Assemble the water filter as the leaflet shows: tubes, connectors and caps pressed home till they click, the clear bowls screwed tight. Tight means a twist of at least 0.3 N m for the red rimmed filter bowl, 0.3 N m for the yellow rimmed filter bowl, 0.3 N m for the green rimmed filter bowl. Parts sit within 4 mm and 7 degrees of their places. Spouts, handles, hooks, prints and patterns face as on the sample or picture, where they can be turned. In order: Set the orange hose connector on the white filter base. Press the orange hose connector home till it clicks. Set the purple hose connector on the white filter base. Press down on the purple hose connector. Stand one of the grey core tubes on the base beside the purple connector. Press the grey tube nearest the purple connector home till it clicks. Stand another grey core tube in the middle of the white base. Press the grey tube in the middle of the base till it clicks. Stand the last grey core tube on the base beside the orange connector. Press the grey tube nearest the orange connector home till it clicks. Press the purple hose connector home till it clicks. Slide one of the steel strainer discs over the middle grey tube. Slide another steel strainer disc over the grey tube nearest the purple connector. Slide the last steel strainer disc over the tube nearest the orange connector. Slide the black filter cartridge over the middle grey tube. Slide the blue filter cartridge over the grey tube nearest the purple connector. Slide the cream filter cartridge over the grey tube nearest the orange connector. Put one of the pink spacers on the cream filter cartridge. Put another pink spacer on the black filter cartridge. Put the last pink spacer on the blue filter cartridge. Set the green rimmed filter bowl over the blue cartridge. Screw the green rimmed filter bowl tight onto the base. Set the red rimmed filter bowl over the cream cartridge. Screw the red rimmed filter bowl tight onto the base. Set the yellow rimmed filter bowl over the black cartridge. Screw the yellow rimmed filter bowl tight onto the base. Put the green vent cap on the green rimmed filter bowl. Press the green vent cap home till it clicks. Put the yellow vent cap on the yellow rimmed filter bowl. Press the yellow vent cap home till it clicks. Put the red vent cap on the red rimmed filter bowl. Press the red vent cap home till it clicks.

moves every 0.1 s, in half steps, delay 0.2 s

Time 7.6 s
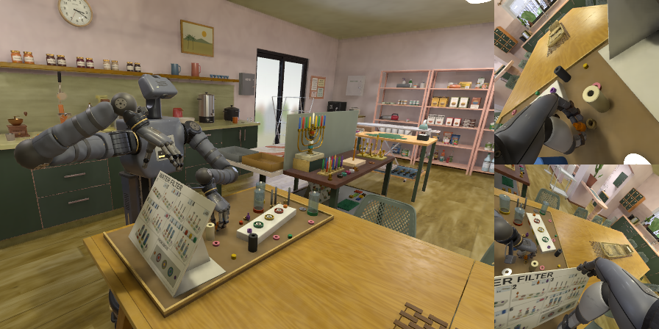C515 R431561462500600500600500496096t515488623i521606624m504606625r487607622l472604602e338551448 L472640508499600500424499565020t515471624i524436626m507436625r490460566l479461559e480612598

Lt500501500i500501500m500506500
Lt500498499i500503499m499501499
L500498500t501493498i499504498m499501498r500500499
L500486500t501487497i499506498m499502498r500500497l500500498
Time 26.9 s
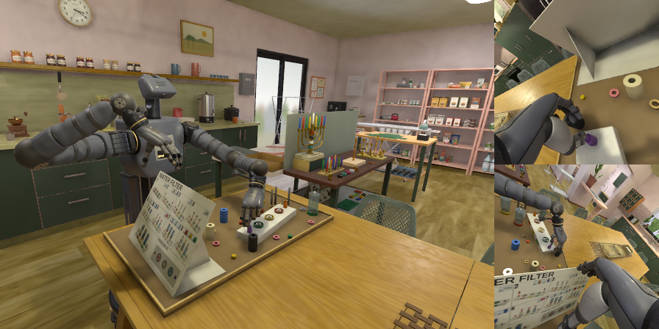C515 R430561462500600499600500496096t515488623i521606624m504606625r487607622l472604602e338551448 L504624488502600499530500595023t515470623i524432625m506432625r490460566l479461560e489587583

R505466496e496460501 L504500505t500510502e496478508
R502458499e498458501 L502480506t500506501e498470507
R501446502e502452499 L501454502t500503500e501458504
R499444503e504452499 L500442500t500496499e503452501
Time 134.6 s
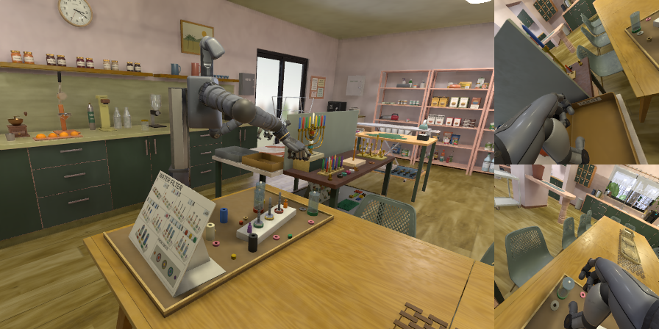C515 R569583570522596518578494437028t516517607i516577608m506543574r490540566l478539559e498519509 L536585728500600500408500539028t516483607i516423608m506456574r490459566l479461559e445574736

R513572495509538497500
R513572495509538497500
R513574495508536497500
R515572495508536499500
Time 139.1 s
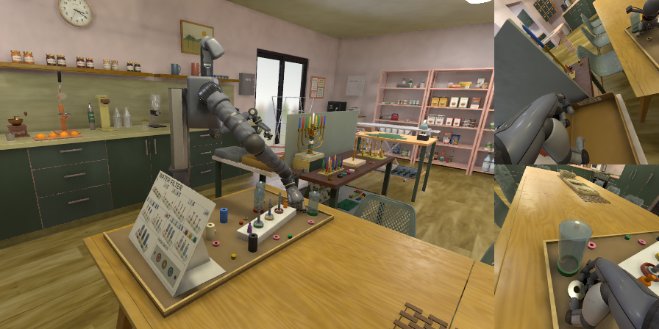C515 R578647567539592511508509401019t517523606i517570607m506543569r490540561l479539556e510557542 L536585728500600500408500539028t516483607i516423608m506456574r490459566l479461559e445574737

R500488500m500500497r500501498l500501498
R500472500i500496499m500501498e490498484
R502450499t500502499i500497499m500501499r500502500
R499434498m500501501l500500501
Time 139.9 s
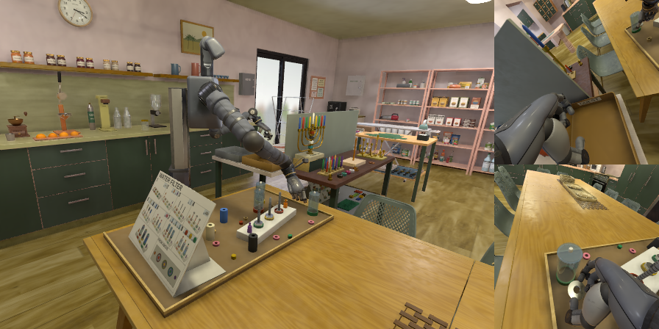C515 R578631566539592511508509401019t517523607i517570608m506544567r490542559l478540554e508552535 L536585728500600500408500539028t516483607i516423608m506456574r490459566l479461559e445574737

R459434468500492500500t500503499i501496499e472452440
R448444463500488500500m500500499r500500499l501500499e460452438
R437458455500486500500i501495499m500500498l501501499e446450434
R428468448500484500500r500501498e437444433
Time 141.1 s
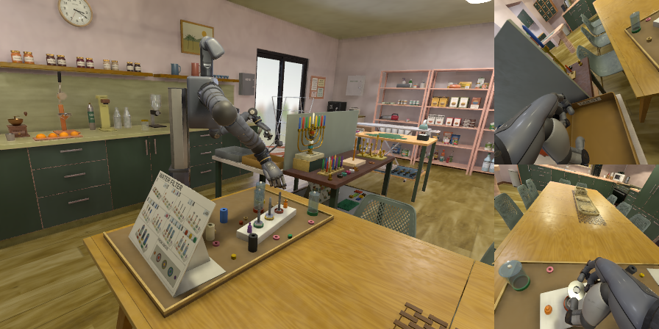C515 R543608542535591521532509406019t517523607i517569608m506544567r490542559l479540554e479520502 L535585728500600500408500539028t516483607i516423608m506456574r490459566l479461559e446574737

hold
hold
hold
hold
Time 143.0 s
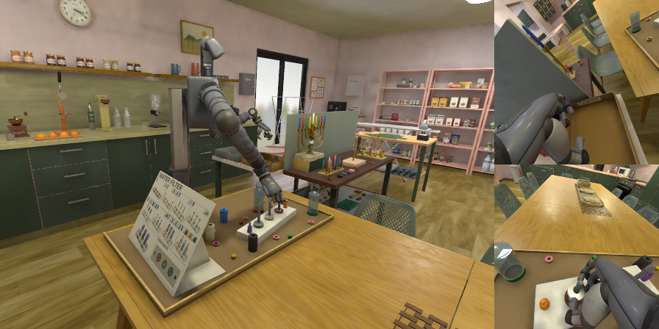C515 R543625542535591524534511407019t517523607i517569608m506544567r490541560l478540554e482529504 L536585728500600500408500539028t516483607i516423608m506456574r490459566l479461559e446574737

R500528500
R500520500t500501499i501498499m500500501
R500512500i500499500m500500501
Rt500499500i500501500m500500499
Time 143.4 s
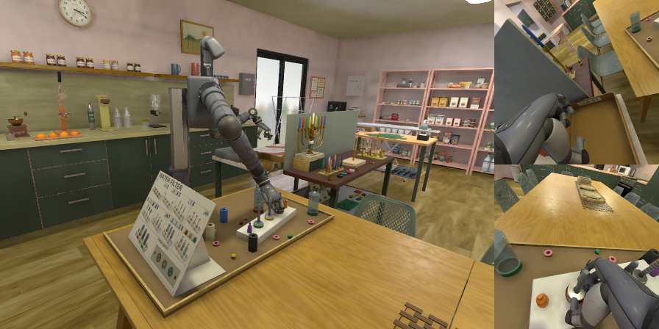C515 R543634542535591524534511407019t517523607i517570608m506544567r490541560l478540554e484534507 L536585728500600500408500539028t516483607i516423608m506456574r490459566l479461559e445574736

Rt500497500i500502500m500500499
R500500500t499496500i499504500
Rt499495500i499506500m500500501r500500501
Rm500500504r500500502l500500502
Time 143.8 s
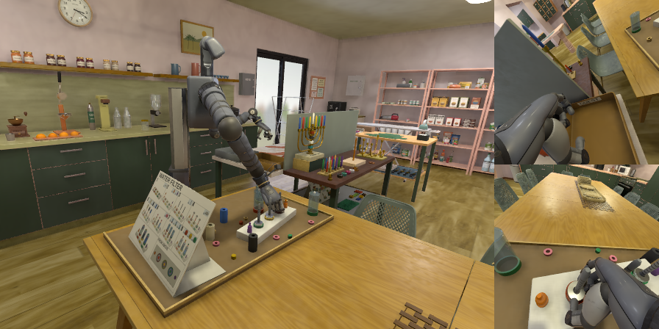C515 R543636542535591523534511407021t517521607i517571608m506544567r490541560l478540554e484535508 L536585728500600500408500539028t516483607i516423608m506456574r490459566l479461559e445574736

Rm500500505l500500503
Rm500500505r500500502
R500498500r500500502
R500488500m500500502l500500501
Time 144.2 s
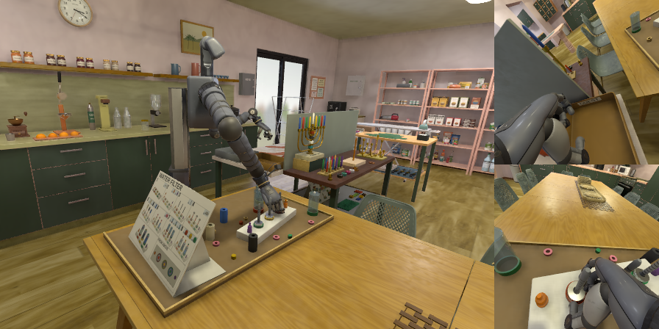C515 R543636542535591523534511407028t516517607i516576608m506544571r490541562l478540556e484535508 L536585728500600500408500539028t516483607i516423608m506456574r490459566l479461559e445574736

R500474500r499500502l500500501
R500456500m500500501
R500440500r500500502
R500422500r500499501l501499501
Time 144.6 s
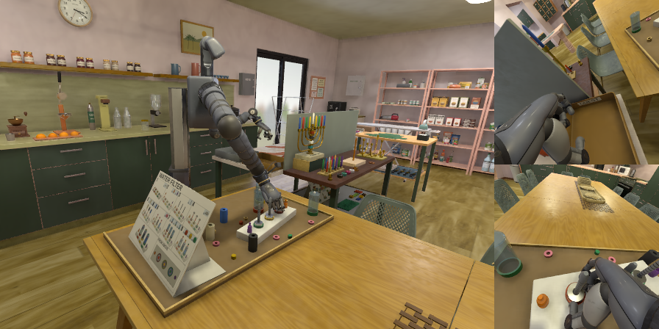C515 R543632542535591523534511407028t516517607i516577608m506544574r490541564l478540558e484534507 L536585728500600500408500539028t516483607i516423608m506456574r490459566l479461559e445574736

R498414501r500499501
R498420501r500499501
R500432500l500499501
R500450500
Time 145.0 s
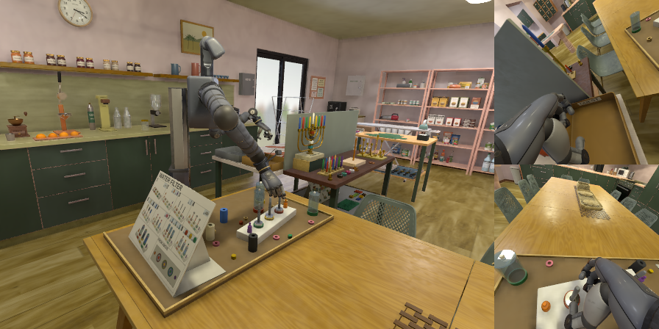C515 R543618542535591523534511406028t516517607i516577608m506544574r490541565l479540559e480524503 L536585728500600500408500539028t516483607i516423608m506456574r490459566l479461559e445574736

R500466500
R500482500
hold
hold
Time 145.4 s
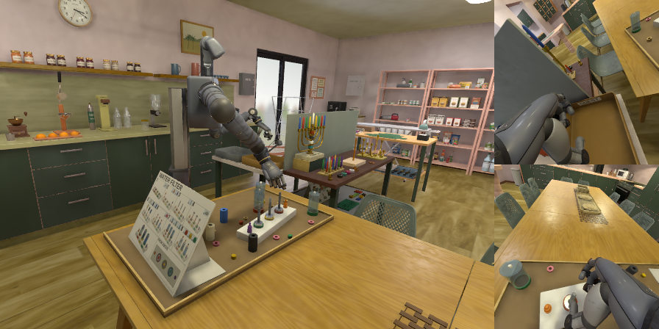C515 R543606542535591523534511406028t516517607i516577608m506544574r490540566l478539560e477518501 L536585728500600500408500539028t516483607i516423608m506456574r490459566l479461559e445574736

hold
Rt501500501i500501502m500500501
Rt502496508i500507510m499501512
Rt504486515i502518516m499511533
Rt500477515i505524513m499541547
Rt498476508i507520506m501554538
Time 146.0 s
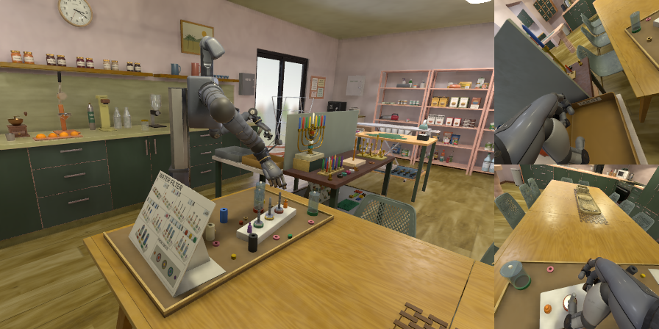C515 R543606542535591523534511407033t517515611i516581615m506544581r490540566l478539560e477517500 L536585728500600500408500539028t516483607i516423608m506456574r490459566l479461559e445574736

Rt499484502i504508501m501550518
Rt498493500i503503500m501528503
Rt499497500i502501500m501512500
hold
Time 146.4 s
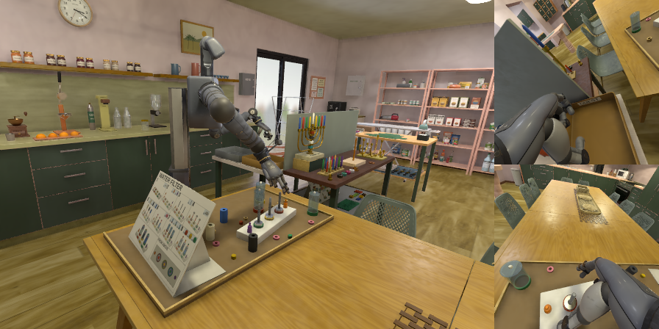C515 R543606542535591523534511407096t517489623i522604625m506599626r490540566l478539560e477517500 L536585728500600500408500539028t516483607i516423608m506456574r490459566l479461559e445574736

Rm500502500
R499494498t499508501i500492501m500492499
R499484496t499517501i500488501m500489499
R491480482498498501500t500516501i500487500m500489499
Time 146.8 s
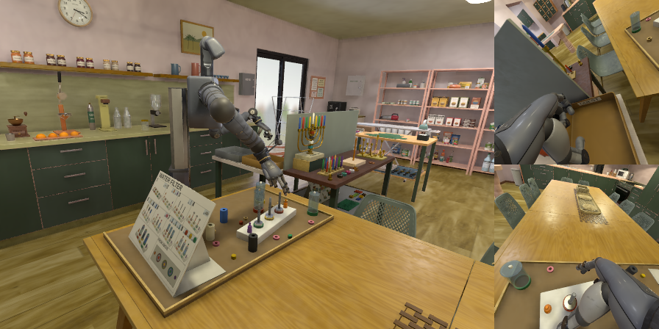C515 R543606542535591523534511407096t516488623i524605624m507606626r490540566l478539560e477517500 L536585728500600500408500539028t516483607i516423608m506456574r490459566l479461559e445574736

R480484458496498506500t500513500i500489500m500488500
R468492435493496509500t500513500i500488500m500487500
R458498415490494512500t500508500i500488500m500488500
R454502404488494515500t500507500i500495500m500490500
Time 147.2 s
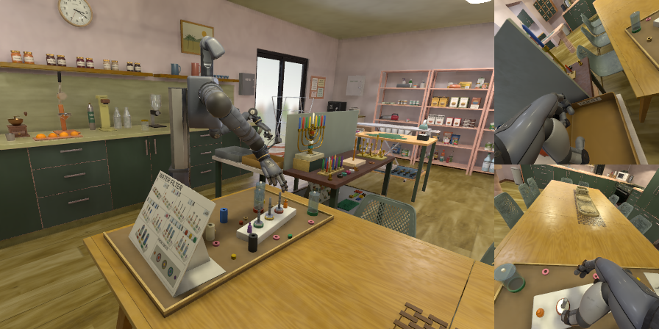C515 R540602536532592522535510407069t515506624i524589625m506591625r490540566l478539560e474512499 L536585728500600500408500539028t516483607i516423608m506456574r490459566l479461559e445574736

R454500402488494515500i500495500m500495500
R452500405490494514500t500501500i500499500m499500500e460452500
R452502405490494514500t500505500i500496500m500499500r500500498l501501498
R454502404488494515500t500501500i500499500r500501500l501500500
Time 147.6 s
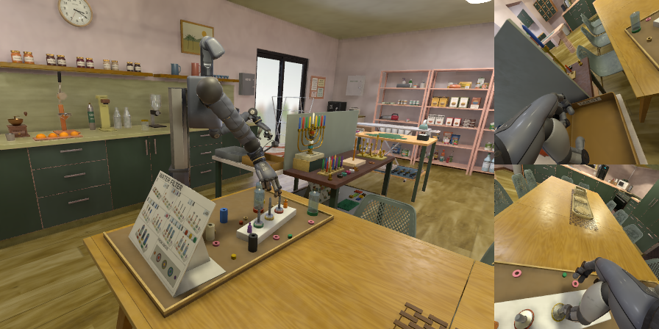C515 R530603515522596515538506408050t515515624i524580625m506579625r490540566l478539560e466500498 L536585728500600500408500539028t516483607i516423608m506456574r490459566l479461559e445574736

R452502403488494515500t500505500i500497500m500496500r500500499l500500499
R453504406488494513500t500499500i500501500m500499500r500500501l500500501
R456510409488494513500i500501500
R462520420490494512500i500501500
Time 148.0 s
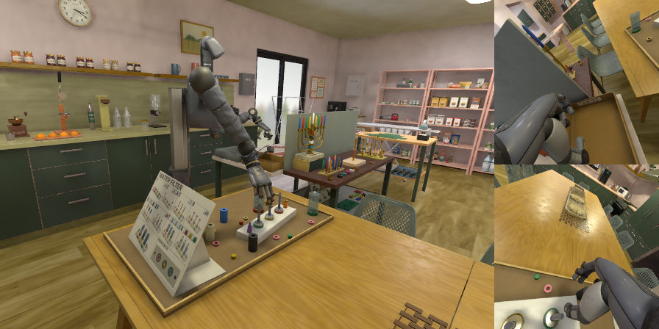C515 R521603497512599509541504409046t515517624i524578625m506578625r490540566l479539559e459491498 L536585728500600500408500539028t516483607i516423608m506456574r490459566l479461559e445574736

R467534433493496511500
R475550449495498508500t500499500
R483558466495498504500
R491558480497498503500
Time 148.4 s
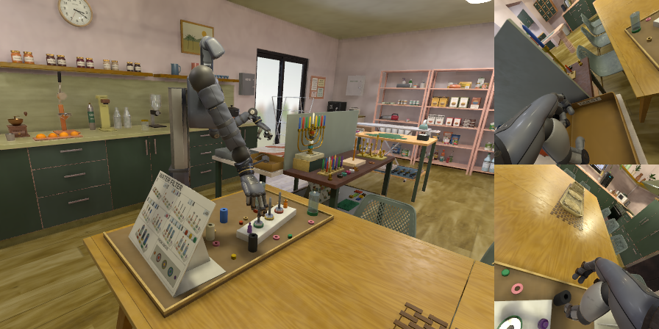C515 R512609478502600502545501411047t515516624i524578625m506578625r490540566l479539560e459490498 L536585728500600500408500539028t516483607i516423608m506456574r490459566l479461559e445574736

R494550489
R497536497
R500522500
R500510500
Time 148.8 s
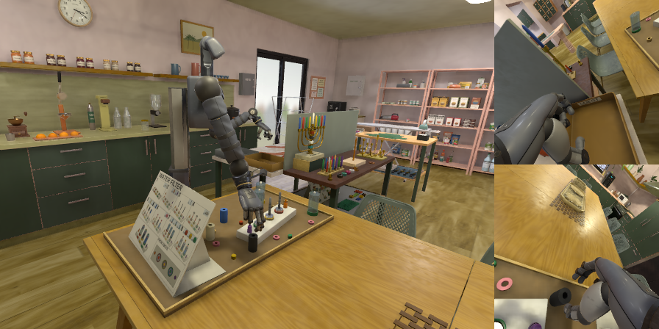C515 R510621474500600501546501411048t515516624i524578625m506578625r490540566l479539560e464499498 L536585728500600500408500539028t516483607i516423608m506456574r490459566l479461559e445574736

hold
hold
R500500500
hold
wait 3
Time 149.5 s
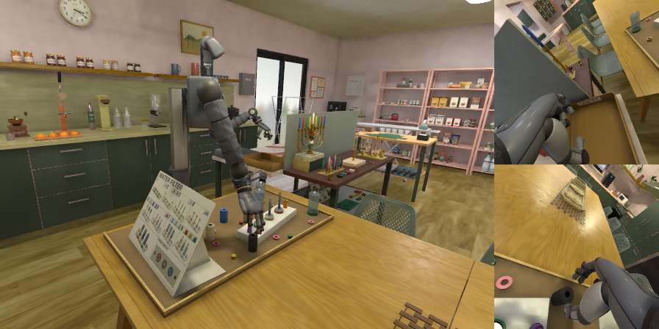C515 R510623474500600501546500411048t515516624i524578625m506578625r490540566l479539560e466502498 L536585728500600500408500539028t516483607i516423608m506456574r490459566l479461559e445574736

R499510498498502501500
R497522499
R498536501
R500542500
R500536500
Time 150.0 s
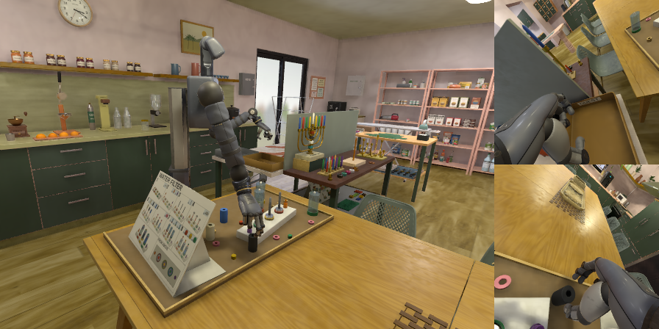C515 R509626474500600500545500411048t515516624i524578625m506578625r490540566l479539560e467504498 L536585728500600500408500539028t516483607i516423608m506456574r490459566l479461559e445574736

R500526500t500504500i500496500m500496500
R500514500t500505500i500495500m500495500
R498506501t500505500i500495500
R498502501t500504500i500495500m500495500
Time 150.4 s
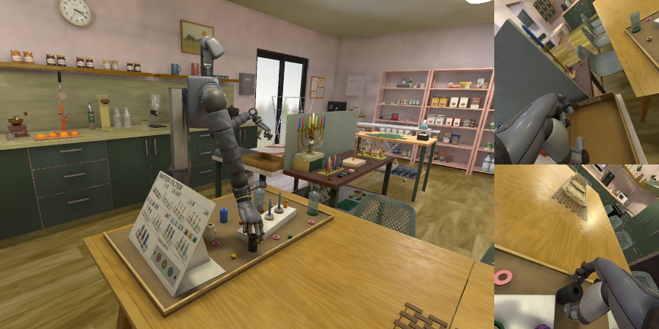C515 R510633473500600500545500411044t515517624i524576625m506576625r490540566l479539560e470510498 L536585728500600500408500539028t516483607i516423608m506456574r490459566l479461559e445574736

Rt500504500i500495500m500496500
Rt500504500i500495500m500496500
Rt500504500i500495500m500496500
Rt500499500i500495500m500496500
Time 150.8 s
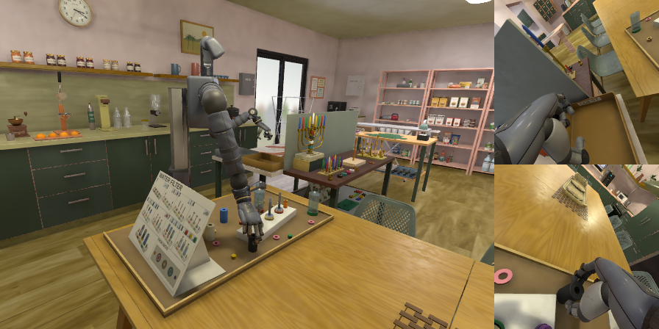C515 R509633474500600500545500411034t515522624i524571625m506571625r490540566l479539560e470511498 L536585728500600500408500539028t516483607i516423608m506456574r490459566l479461559e445574736

Rt500501500i500499500m501500500
R500498500t500506499i500498499m500499499r500500499l500500499
R500486500t501513498i499497499m500498499r500500497l500500497
R500468500t501514497i499495498m499496498l501500497
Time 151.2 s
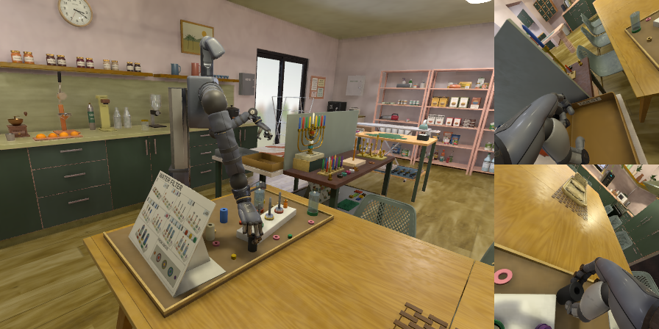C515 R509633474500600500545500411032t515521625i524567626m506568625r490540566l479539560e470511498 L536585728500600500408500539028t516483607i516423608m506456574r490459566l479461559e445574736

R501446502t501512497i499494498m500495498r500500497
R502428506i499492498m500494498r500500497l501501498
R505416513l501501498
R508412521i499493499r500500497l500500498
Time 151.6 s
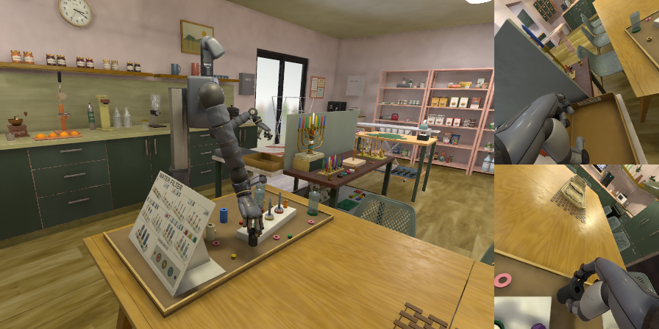C515 R509625474500600500545500411029t515524624i524568625m506569625r490540563l479539557e468505498 L536585728500600500408500539028t516483607i516423608m506456574r490459566l479461559e445574736

R514414531t501512498r500500497l500500498
R518422543
R522432554r500501497l500501498
R525442563
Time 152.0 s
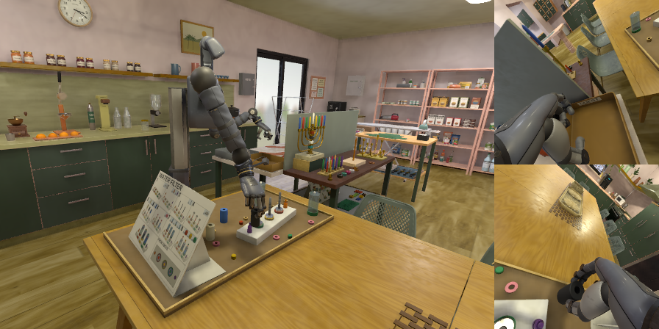C515 R512607479500600499545499411029t515524624i524567626m506568625r490540559l479540554e460491498 L536585728500600500408500539028t516483607i516423608m506456574r490459566l479461559e445574736

R531450574
R535458583t502512497r500501499l500501499
R537464591
R539470596
